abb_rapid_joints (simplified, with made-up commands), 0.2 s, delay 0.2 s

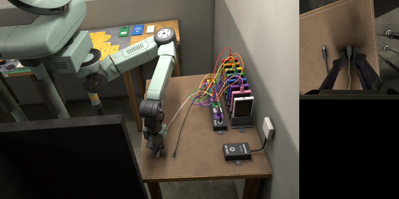R joints -33 102 97 134 86 77 -1, 517 -187 780, 0 0 -100, -99 14 0, 21. Torso joints 618. Base. Camera 720 -829 1665, -22 72 -66, 97 17 -15
MoveAbsJ [-33.3,101.6,97.0,133.8,86.1,77.0,-1.0], v10, fine, tool0;
g_MoveTo 20.8;
Set_torso [618.3];
Set_base [0.0,0.0,0.0];

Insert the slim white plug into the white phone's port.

g_MoveTo 0.0;
